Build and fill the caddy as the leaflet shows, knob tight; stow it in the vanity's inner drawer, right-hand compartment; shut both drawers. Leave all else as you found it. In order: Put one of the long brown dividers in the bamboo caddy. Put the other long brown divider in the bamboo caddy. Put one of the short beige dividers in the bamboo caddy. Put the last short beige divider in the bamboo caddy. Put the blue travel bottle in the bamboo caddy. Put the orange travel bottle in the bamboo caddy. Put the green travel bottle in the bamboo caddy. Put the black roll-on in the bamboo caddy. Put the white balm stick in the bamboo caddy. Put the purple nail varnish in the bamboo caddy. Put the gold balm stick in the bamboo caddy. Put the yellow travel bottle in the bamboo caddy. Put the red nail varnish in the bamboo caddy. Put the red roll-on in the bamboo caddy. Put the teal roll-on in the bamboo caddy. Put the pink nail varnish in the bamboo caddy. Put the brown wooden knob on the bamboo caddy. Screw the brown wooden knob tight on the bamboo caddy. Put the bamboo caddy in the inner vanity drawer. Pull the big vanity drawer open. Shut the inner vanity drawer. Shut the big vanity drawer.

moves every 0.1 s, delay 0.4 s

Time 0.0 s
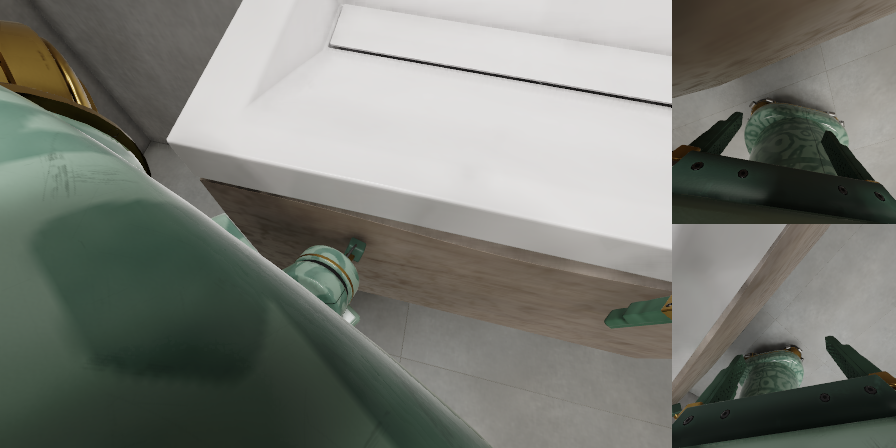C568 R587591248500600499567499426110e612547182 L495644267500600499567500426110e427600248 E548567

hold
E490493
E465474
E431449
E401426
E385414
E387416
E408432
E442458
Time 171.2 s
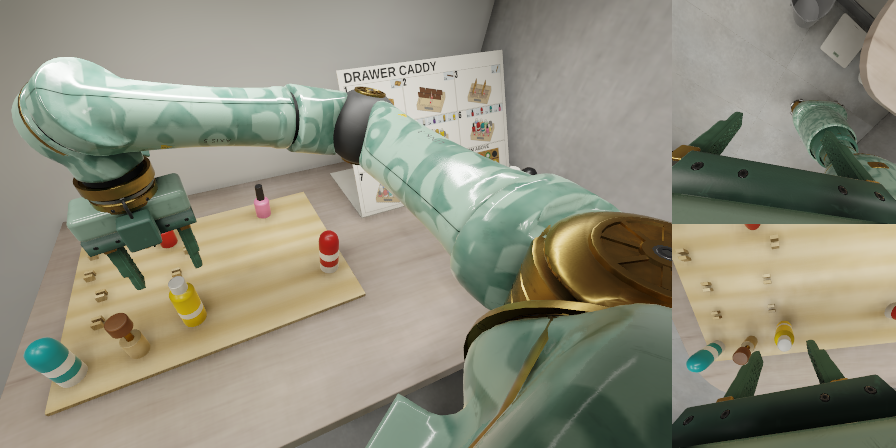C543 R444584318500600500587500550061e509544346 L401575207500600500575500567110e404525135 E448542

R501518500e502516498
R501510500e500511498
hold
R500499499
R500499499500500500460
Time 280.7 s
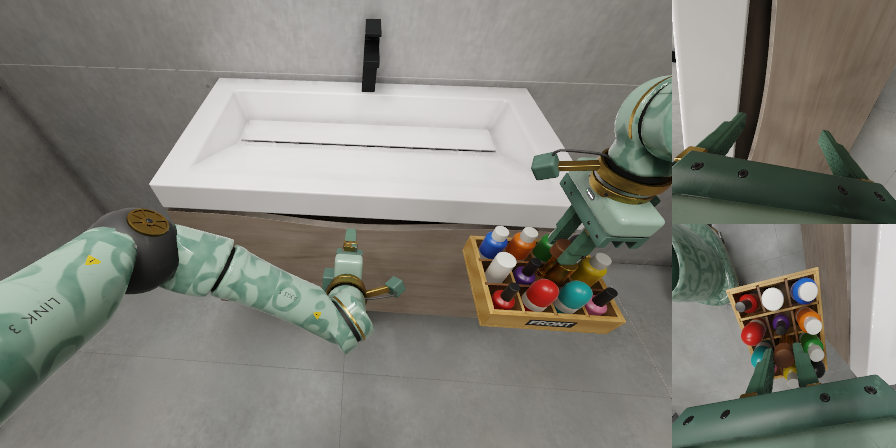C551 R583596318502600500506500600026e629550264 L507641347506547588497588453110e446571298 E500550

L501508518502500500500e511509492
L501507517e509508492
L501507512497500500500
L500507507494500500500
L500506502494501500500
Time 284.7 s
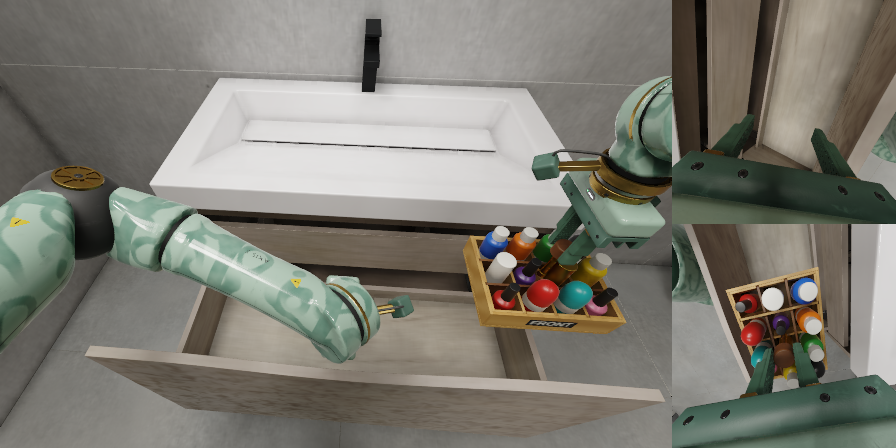C551 R583596318502600500506500600026e629550264 L502635313503589545494545411080e435560302 E500550

L495516546518501498500e510516493
L495515543518500498500e513518492
L496512533514500499500
L497508522510501499500
L498503511
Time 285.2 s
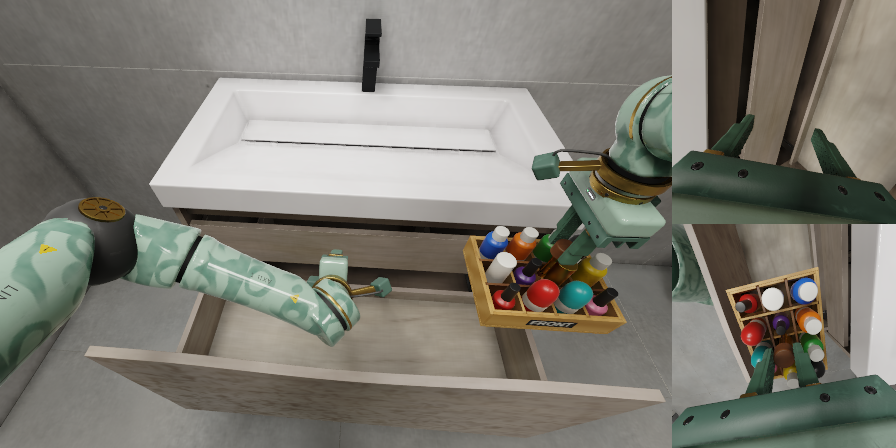C551 R583596318502600500506500600026e629550264 L499645340505568573495573432080e436568299 E500550

L499501503502500500500
hold
hold
L500504507
L501508515e506510494
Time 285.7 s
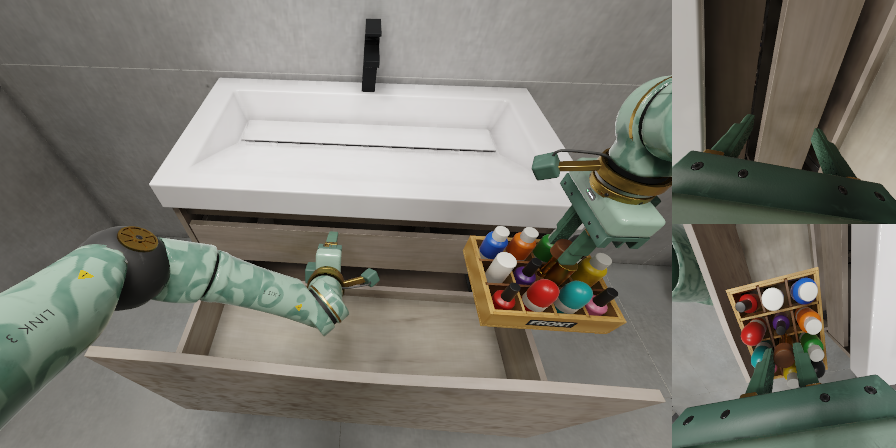C551 R583596318502600500506500600026e629550264 L498650356506550586496586450080e441574296 E500550

L501511520e511511493
L501512520
L502510518
L502509516
L501509512e513510491
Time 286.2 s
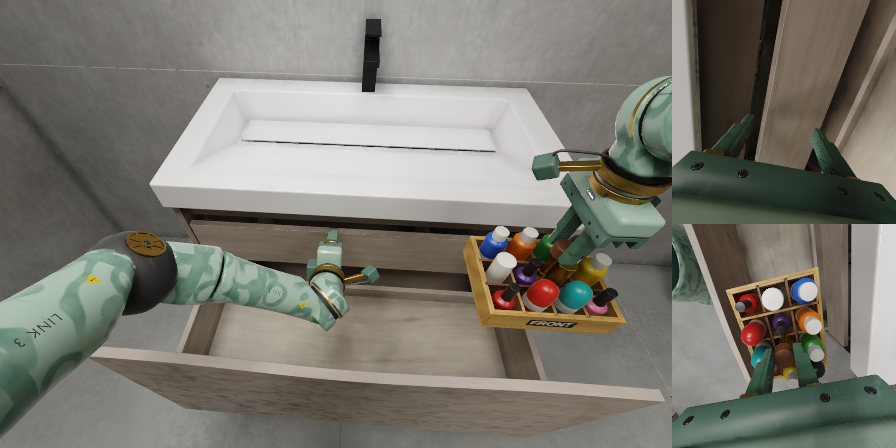C551 R583596318502600500506500600026e629550264 L498652360506550586496587450080e443577295 E500550

L500508507e510511490
L499507502
L500506496499500500500
L499506488494500500500
L498506479489500500500
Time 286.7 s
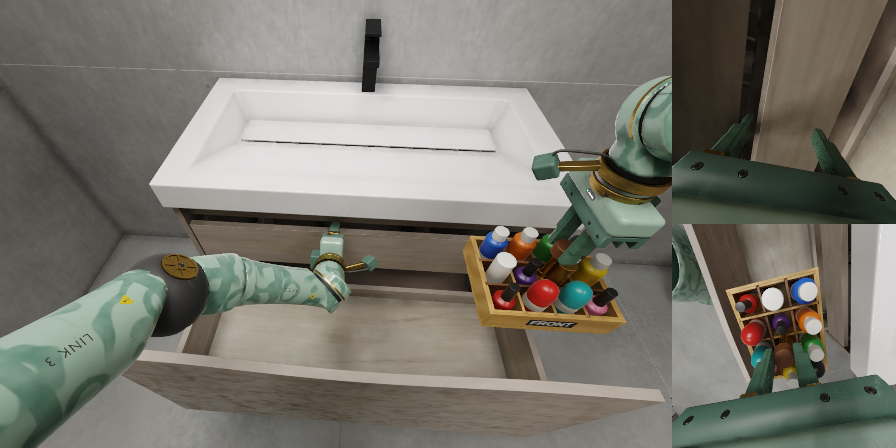C551 R583596318502600500506500600026e629550264 L499658369506550586496587450080e452581291 E500550

L498506470485500501500
L497505464482501501492
L497503460480501501500e477484512
L496503457479500502490e481484511
L496501457479500502500e484484509
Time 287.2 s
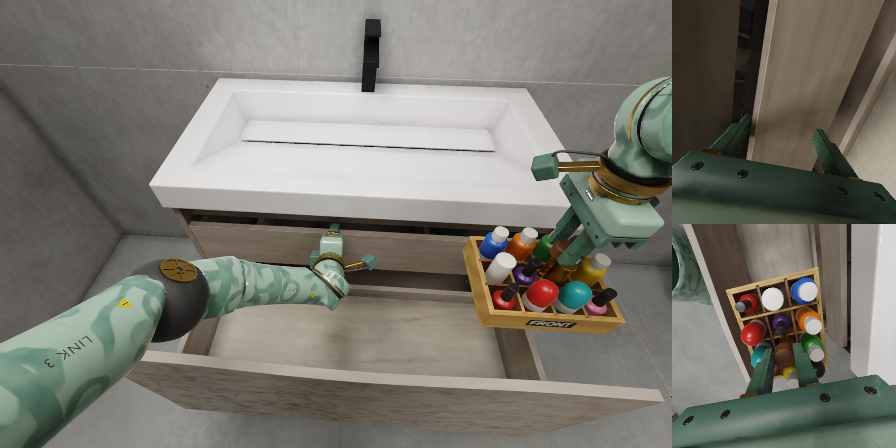C551 R583596318502600500506500600026e629550264 L498660368506555583496584445083e450581291 E500550

L496501458479501502486
L496497461479501502500
L496497461479500502494
L496494464480500502500
L496494465481500502490
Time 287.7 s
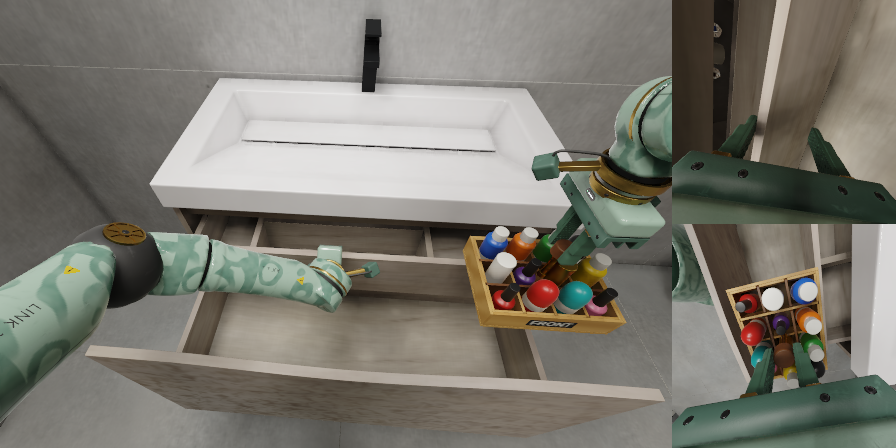C551 R583596318502600500506500600026e629550264 L497658349504578563495563422070e438573297 E500550

L497494466481500502500
L497495466481500501492e498491503
L497495467482500501500
L497496465483500501496
L497497463489500501500
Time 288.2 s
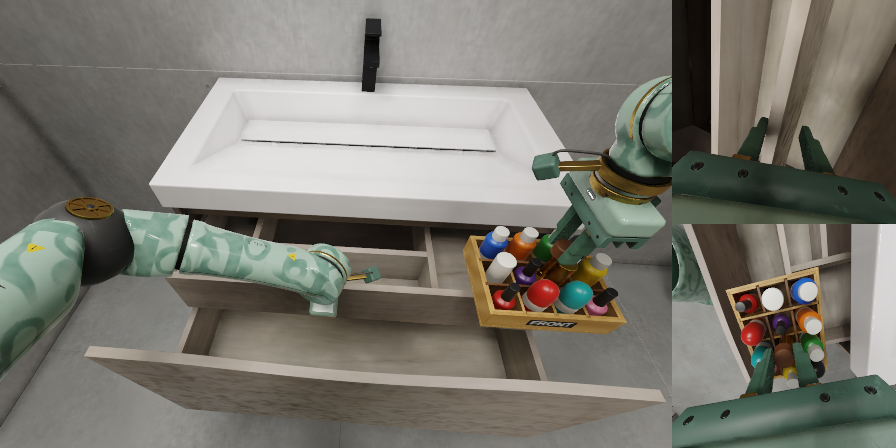C551 R583596318502600500506500600026e629550264 L495656330502595531493531405044e433566300 E500550

L496498464495500501500
L497499469
L498499476
L499499487
L499499495500500500497
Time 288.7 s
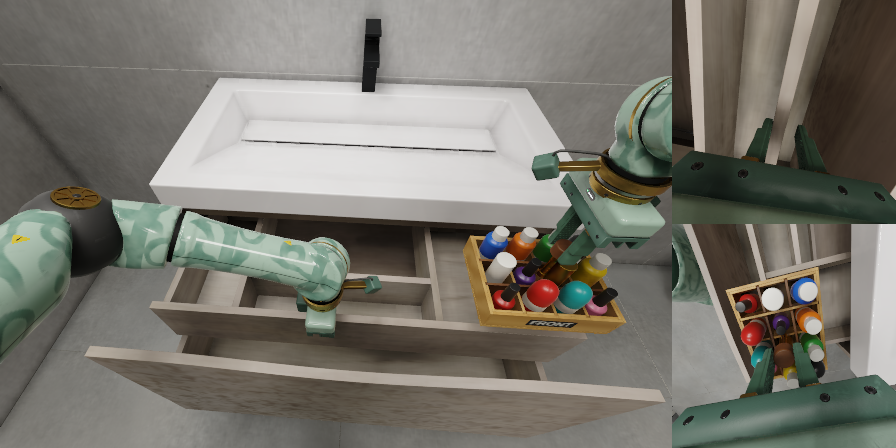C551 R583596318502600500506500600026e629550264 L494654312500600502493502400033e431564300 E500550

hold
hold
hold
hold
R500505503
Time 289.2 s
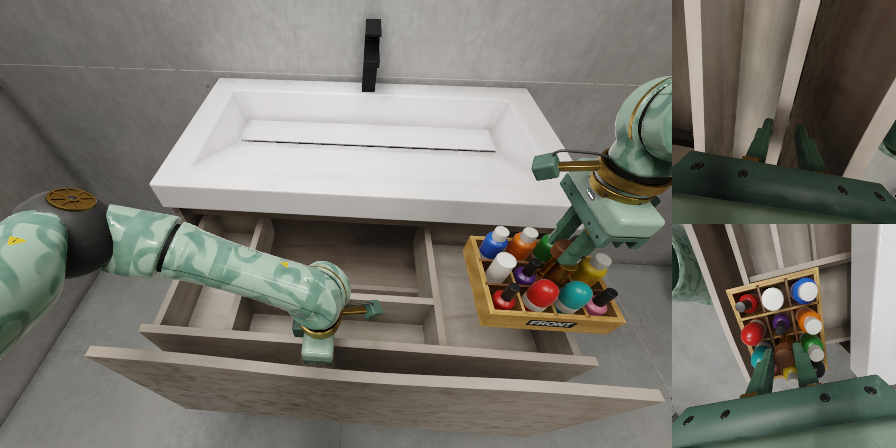C551 R583596318502600500506500600026e629550264 L494654302500600500493500400031e430564300 E500550

R500515508
R500525513
R500531516
R501534513
R501534509
R500533505
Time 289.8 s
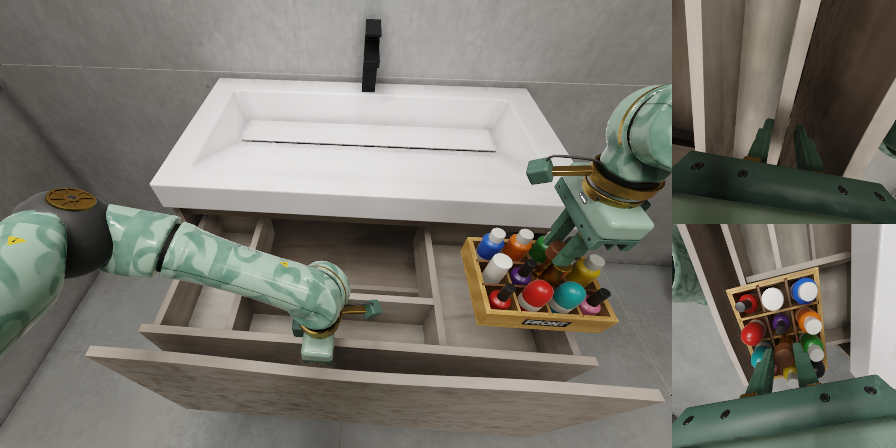C551 R583600320502600500506500600026e628553264 L493654302500600500493500400029e430564300 E500550

R499531501
R499530499
R499531499
R499532499
R500531498
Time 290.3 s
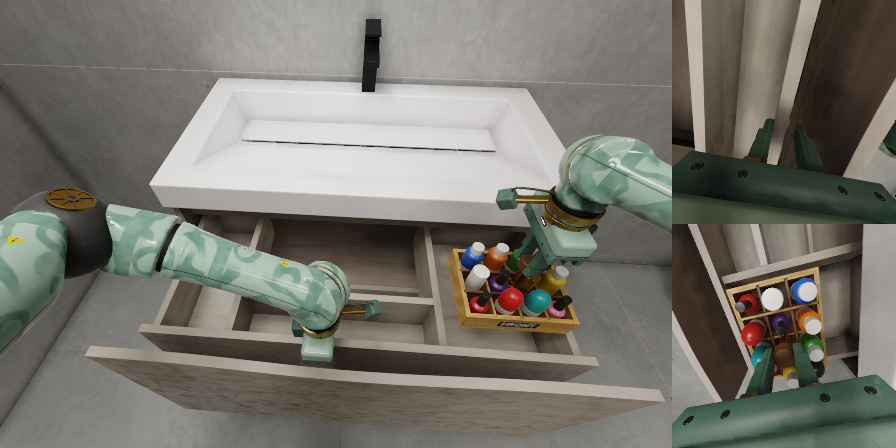C551 R584620327502600500506500600026e624563267 L493654302500600500493500400029e430564300 E500550

R500530498
R500528498
R499520498
R499512498
R499507499
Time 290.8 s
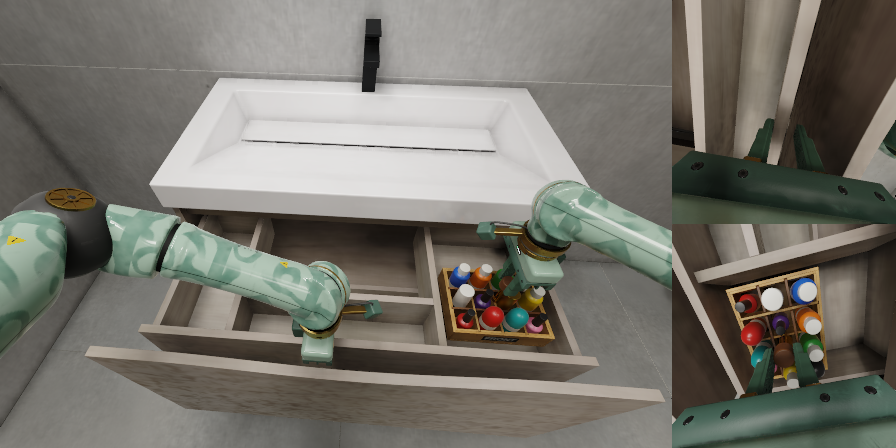C551 R584640327502600500506500600026e620572266 L493654302500600500493500400029e430564300 E500550

R499506499
R500502499
L500500499
hold
hold
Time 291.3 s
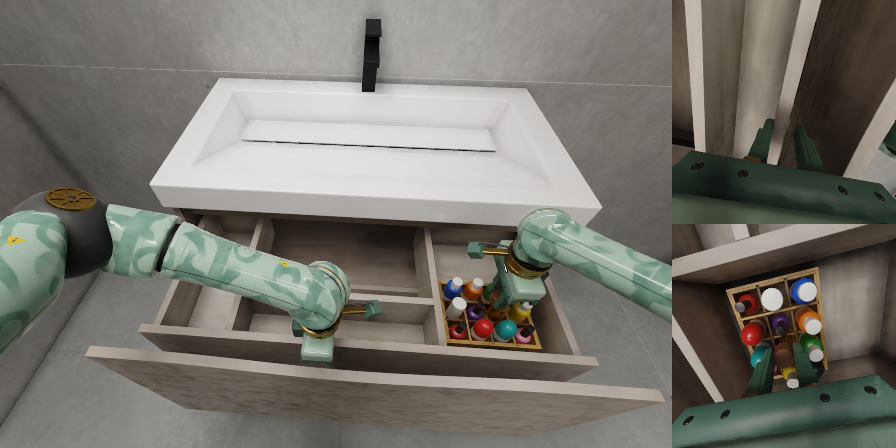C551 R584652327502600500506500600026e617577266 L494654302500600500493500400029e430564300 E500550

R500498499
R500499499500500500529
hold
hold
hold
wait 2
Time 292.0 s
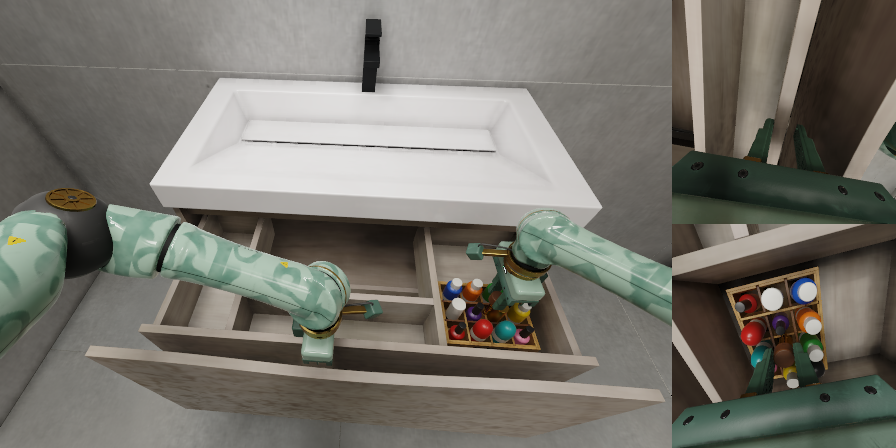C551 R584652327502600500506500600034e617577266 L494654302500600500493500400030e430564300 E500550

R499497500
R499489500
R500479499
R500467499
R500458499
R498454497500502500500
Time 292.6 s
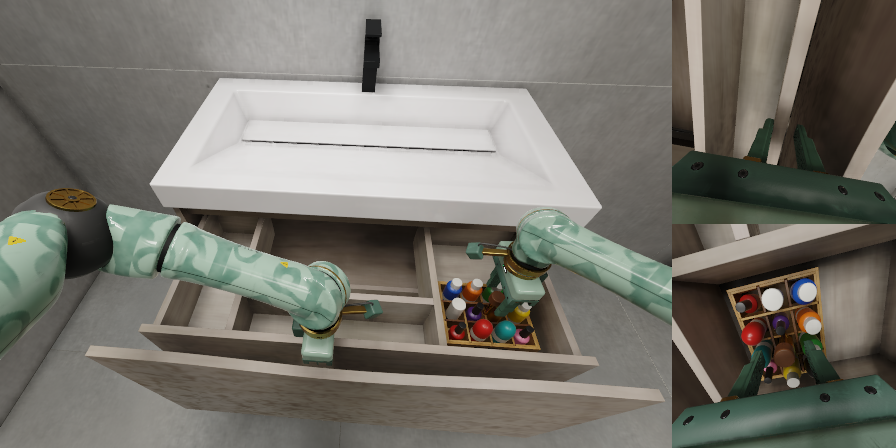C551 R584651327502600500506500600055e617577266 L494654302500600501493500400030e430564300 E500550

R495456494500505500500 L500499501500500500505
R489467488500511500500 L501499509
R483480481500516500500 L502499519
R480491478499518500500 L502500528
R480498478499518501500 L502500534502501500500
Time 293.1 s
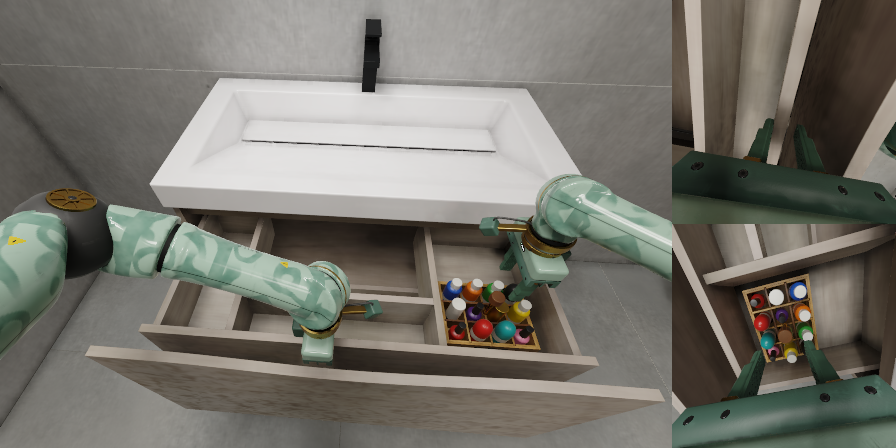C551 R583632326502600501508499600055e622569266 L494654302500600500493500400030e430564300 E500550

R479501479500518501500 L503499541509500499500
R480502479500519500500 L503499539514500499500
R480501477500518500500 L502498533518500498500
R479500477500518501500 L502497528519500498500
R479501478499518501500 L502496525519500498500
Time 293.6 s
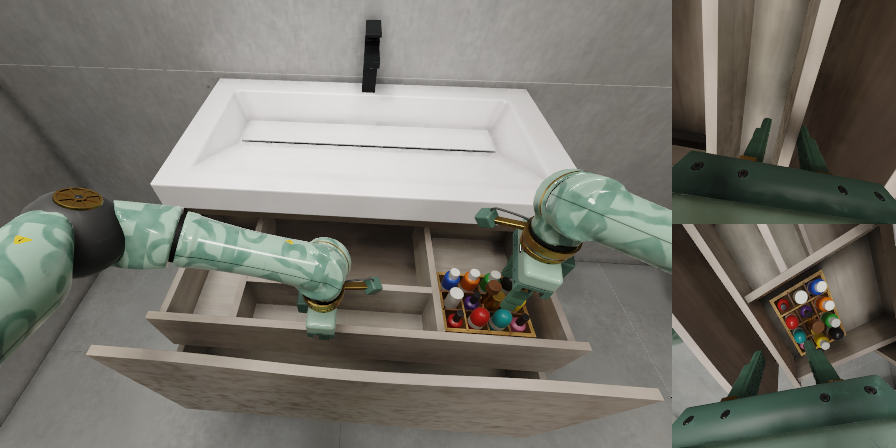C551 R574624316502600501537499593055e624565265 L495654315500600502493502400035e432564301 E500550

R480501479499518500500 L502496524519500498500e502501500
R480501479500519500500 L502496524519500498500
R480501478500519501500 L502497523519500498500
R480501478500518501500 L502497523519500499500
R480501478500518500500 L502497523519500499500
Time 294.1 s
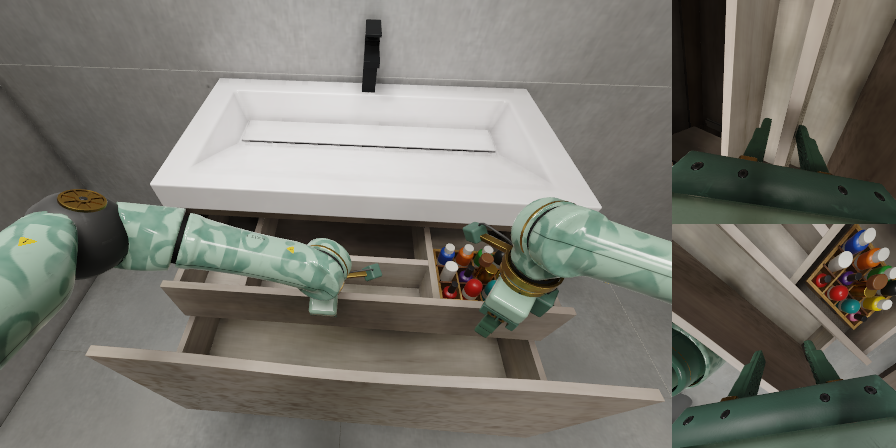C551 R563625304502600500567499574055e624566266 L496653331503594534493534406035e433565301 E500550

R480501479500518500500 L503497525519500498500
R480501479500518500500 L503497525518500498500
R479501478500519501500 L502497525517500499500e510510496
R480500479500519501500 L502497525514500499500
R480501479500518501500 L502498524510500499500
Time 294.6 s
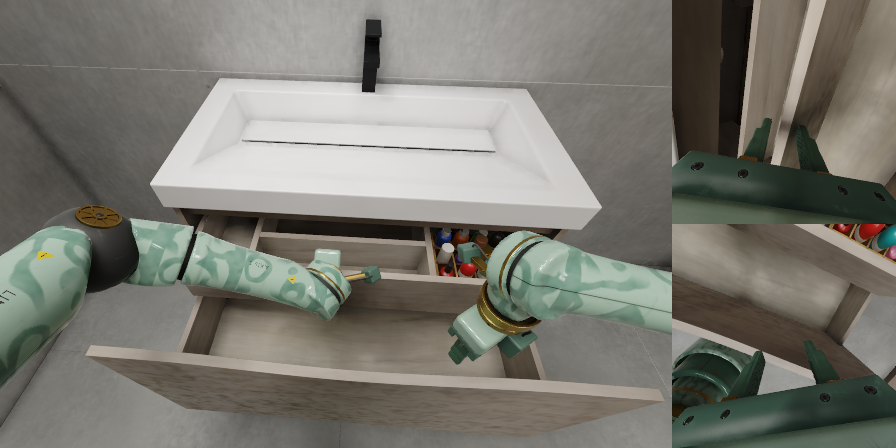C551 R552626292501600500588499547055e620569269 L497652344505576565495565424035e434569299 E500550

R480503479500518500500 L502499523507500499500
R480509479500518500500 L502499521505500500500
R483517482500516501500e484521498 L501498517503500500500
R488525489500511501500 L500493503
R494529495500506500500 L499486489498500500500
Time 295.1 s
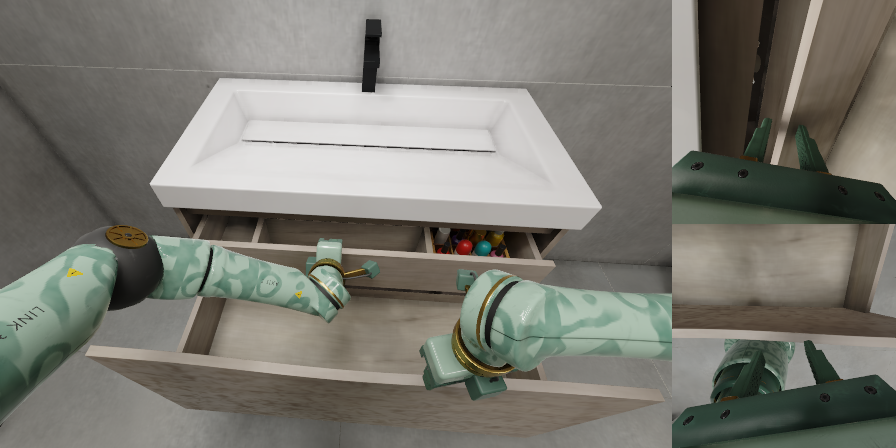C551 R541626280500600500599500514055e614573274 L498650358506557582496582443035e439574297 E500550

R497527498 L498478477495500500500e481484508
R500521500 L497472470494500501500e478480508
R501512501 L494468467493500501500e475479507
L490467467491500501540e473479506
L480469470489500501540e468476504
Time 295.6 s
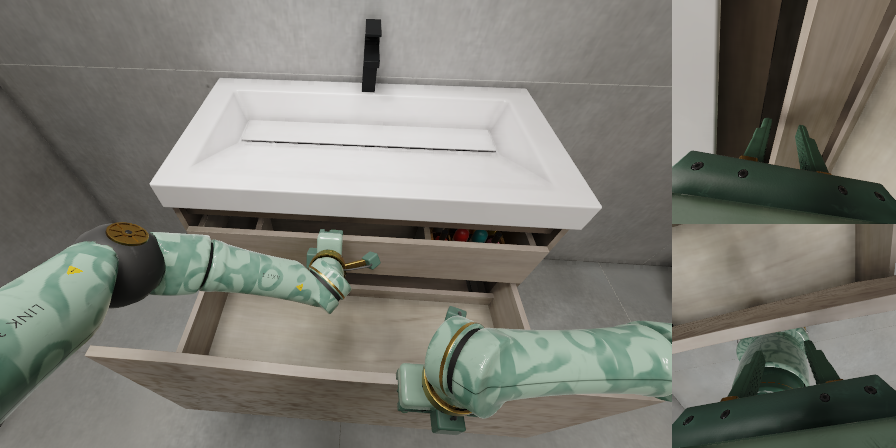C551 R534638274501600500600499493055e606583273 L498646360506555583497583445035e440574297 E500550

L470471475488500501531e463472501
L463473479487500502500e460469497
L460476482487500502500e459469494
L459477483486500501500e459469490
L458477483486499501500e459469486
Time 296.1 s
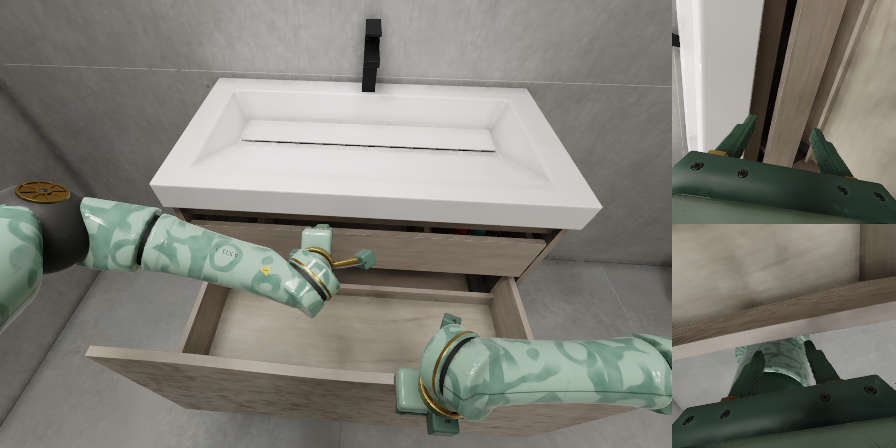C551 R534643274500600500600500493055e606586270 L491629343506568573495573432080e425562300 E500550

L458476483486499502500
L458476483486500502500
L461477483487500501500
L464479485488500501500
L472484488490500501500
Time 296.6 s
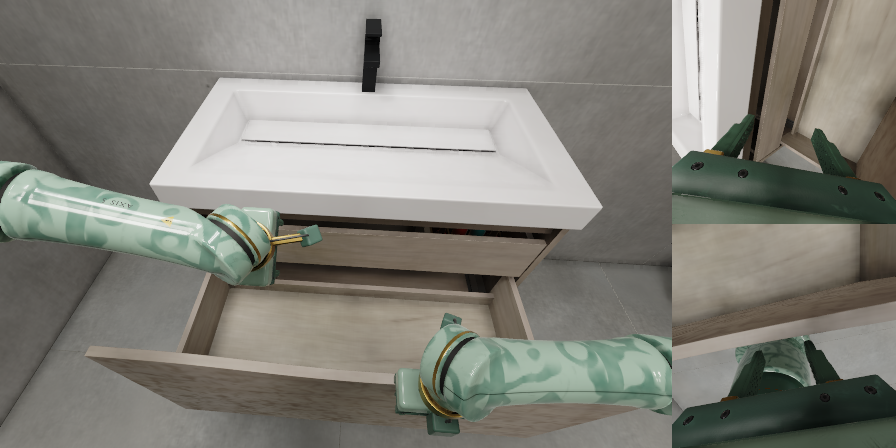C551 R534643274500600500600500493055e606586270 L470616334504584555494555416080e403545296 E500550

L481489491493500501500
L490494495496500501500
hold
hold
L500500499
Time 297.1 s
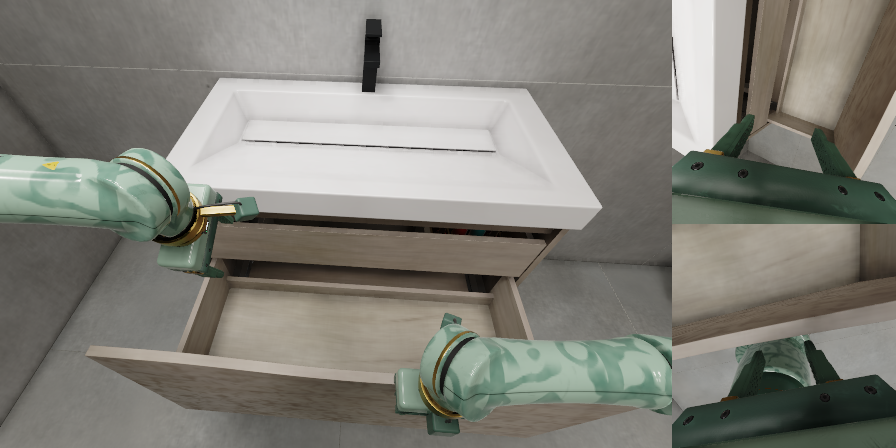C551 R534643274500600500600500493055e606586270 L452606326503593537493537407080e386534284 E500550

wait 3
R500500500
hold
R500500500
hold
hold
R501500510
R502500520501500500500
R502500529503500500500
R503499534504500500500
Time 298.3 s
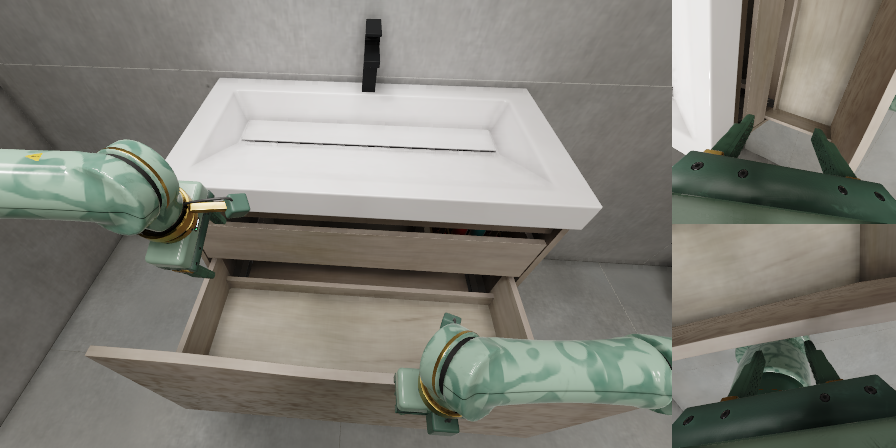C551 R534643274500600500600500493055e606586270 L450605326503594534493535406080e384533282 E500550

R504500544507500499500 L501500501
R504500545510500499500
R504501546515500499500
R504501547518500499500
R504501547518500499500
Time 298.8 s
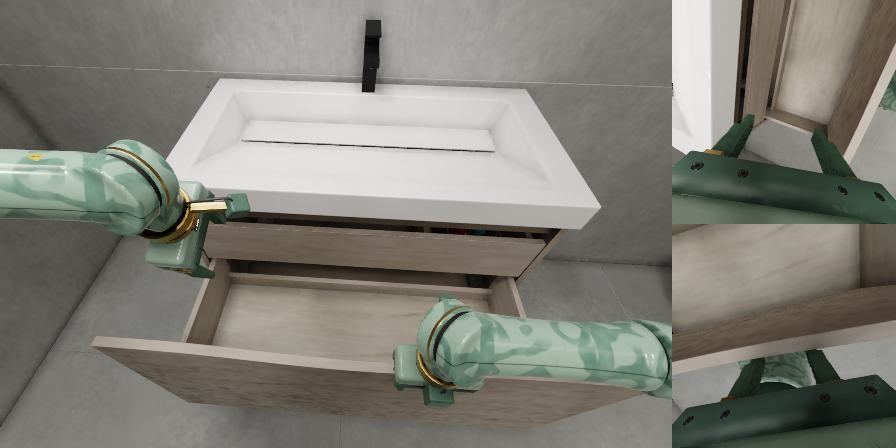C550 R535643285500600503600500493055e606584273 L450605326503594535493535406080e384533283 E500550

R504501547518500498500
R504501546519500498500
R503501544519500499500
R503500542517500499500
R503500540515500500500e495498505
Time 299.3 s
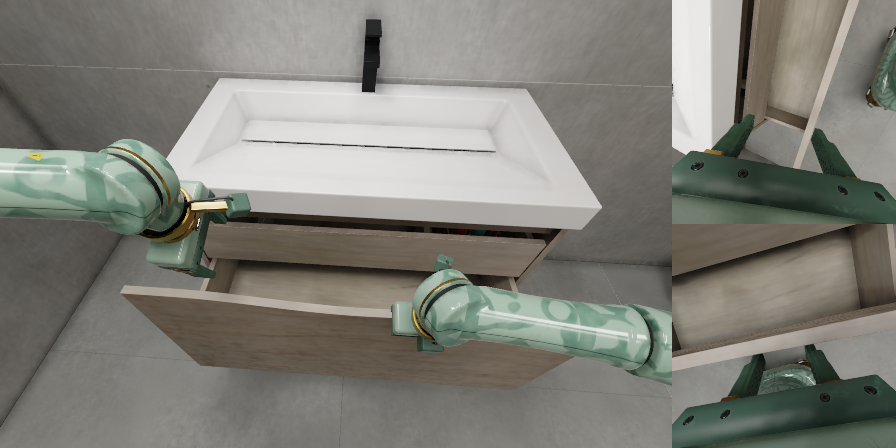C551 R537644310502596528600500493055e605584274 L450605326503594535493535406080e384533282 E500550

R502499533511500500500
R502499526507500500500
R502500521505500500500
R502499522505500500500
R502499523504500500500
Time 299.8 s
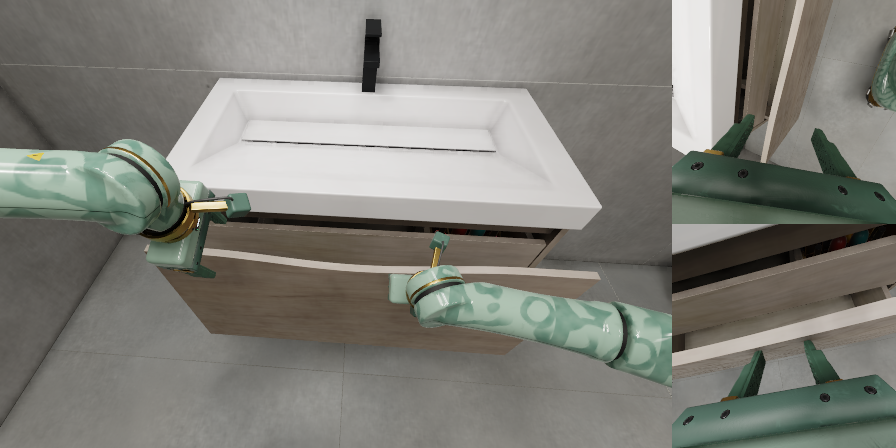C551 R539645333504582557600500493055e602585275 L450605326503594535493535406080e384533282 E500550

R502499523503500500500
R502499521503500500500e494496509
R502499516502501500525
R505495502500500500500
R509489486498500500500
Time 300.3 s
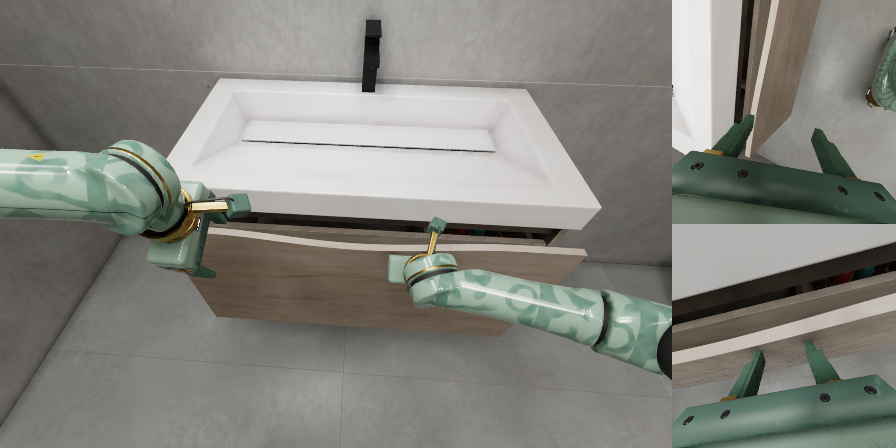C551 R539645346505576565600500493055e599585278 L450605326503594534493535406080e384533282 E500550

R514482472495500501500
R518476463493500501500
R521474458492500500500e532481485
R522473457492500500500
R521473458492500500500
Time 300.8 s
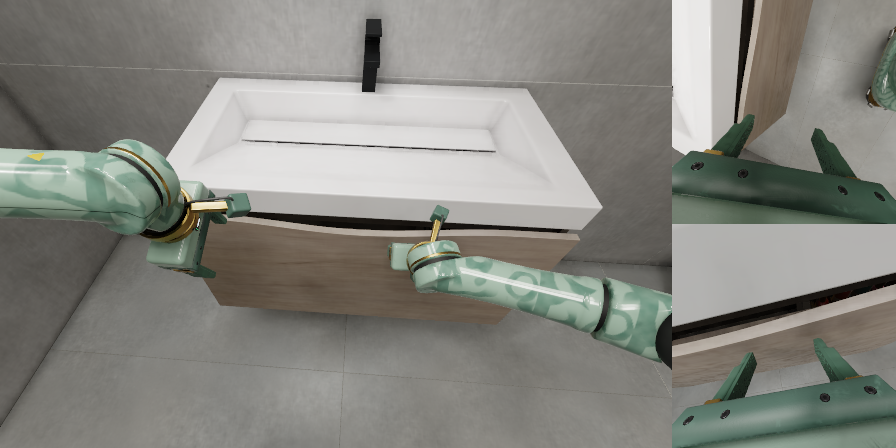C551 R542642350505575566600500493080e600583279 L450605326503594534493535406080e384533282 E500550

R519475460492500500500
R515480469493500500500
R511486478495501500500
R506493488
R502498496499500500500
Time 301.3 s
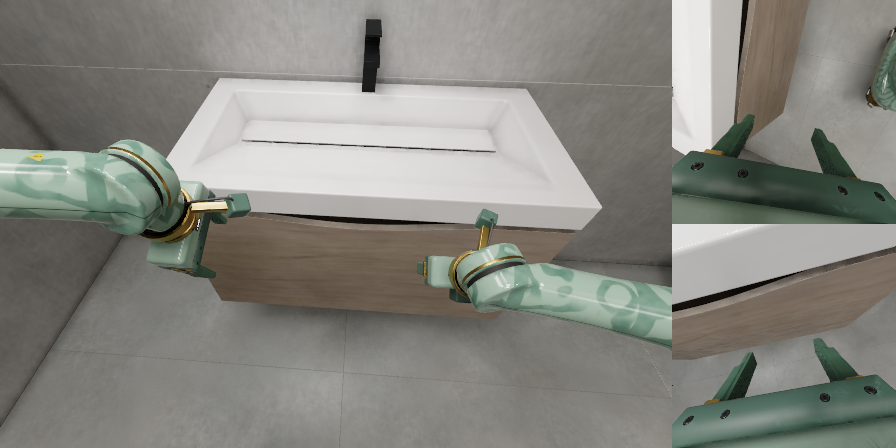C551 R553628329504583556600500493080e617573270 L450605326503594534493535406080e384533282 E500550

hold
hold
hold
hold
hold
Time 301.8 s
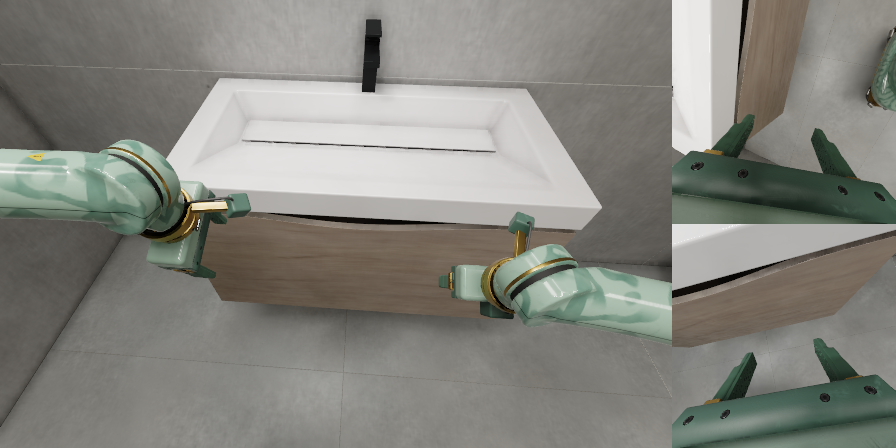C551 R558622319504586550600500493080e623568265 L450605326503594534493535406080e384533282 E500550

hold
hold
hold
hold
hold
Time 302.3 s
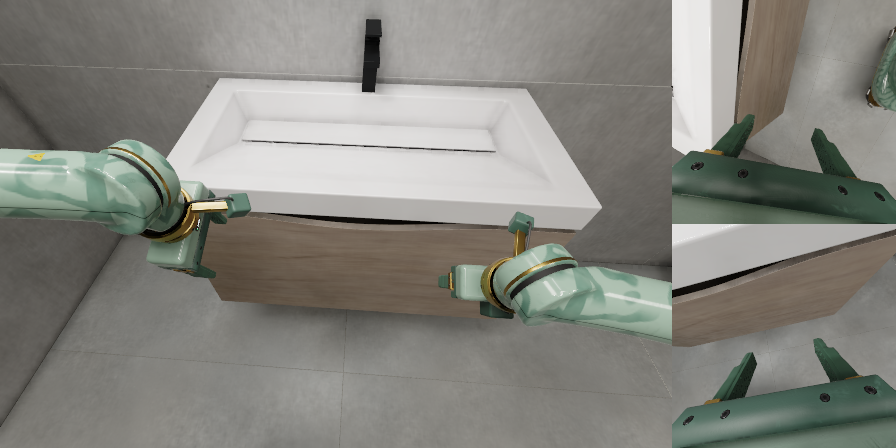C551 R558622319504586550600500493080e623568265 L450605326503594534493535406080e384533282 E500550

hold
hold
hold
hold
hold
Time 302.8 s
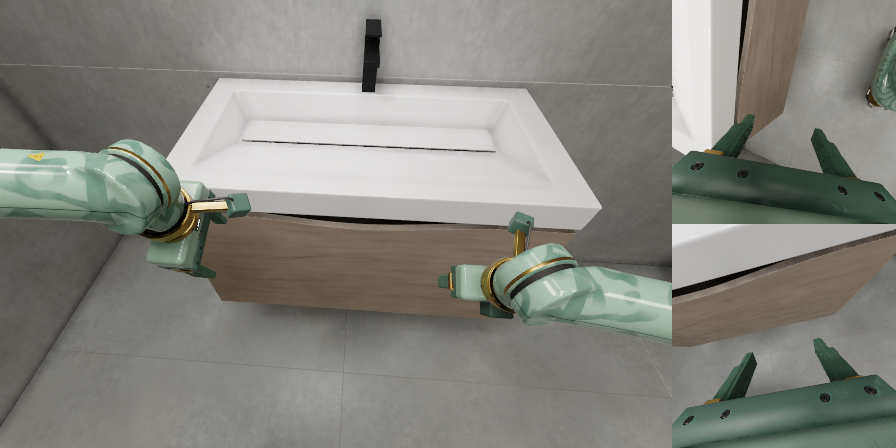C551 R558622319504586550600500493080e623568265 L450605326503594534493535406080e384533282 E500550

done
